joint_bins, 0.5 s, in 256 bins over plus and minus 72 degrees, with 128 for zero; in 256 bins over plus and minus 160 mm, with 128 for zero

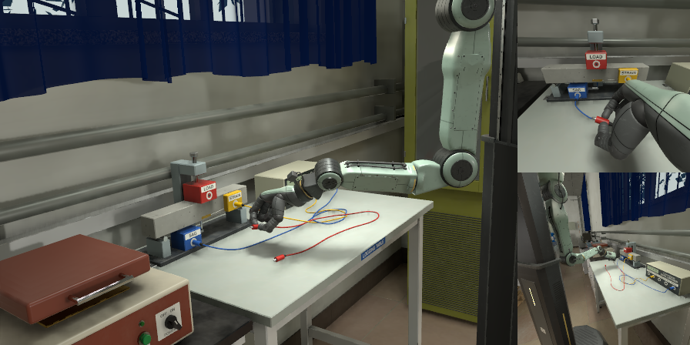R joints 9 -3 100 -27 -47 79, 627 -128 920, 58 14 -80, 37 -92 11, 0, tips 22 41 128, 25 67 131, 8 54 76, -14 52 68. Torso joints 772. Base. Camera 822 1206 1387, -15 -96 -22, -98 17 -6

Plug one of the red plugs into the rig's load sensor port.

115 140 119 94 101 175 0 128 128 128 128 128 128 128 128 128 128 128 128 128 128 128 128
